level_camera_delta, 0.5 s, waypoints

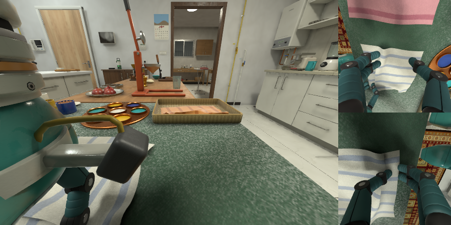R -96 161 45, 0 100 -2, 11 -2 -99, 11, tips 0 -14 145, 12 14 146, -12 15 147. L -289 75 155, 0 100 0, 0 0 100, 60, tips 0 39 146, 12 -38 147, -12 -38 147. Base. Head 0 22. Camera 178, 0 38 93, 100 0 0

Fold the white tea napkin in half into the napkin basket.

R502504494498501500499t500501499i500501500m500501500 L500500500t500500500i500499500m500500500 B500500500 E501499
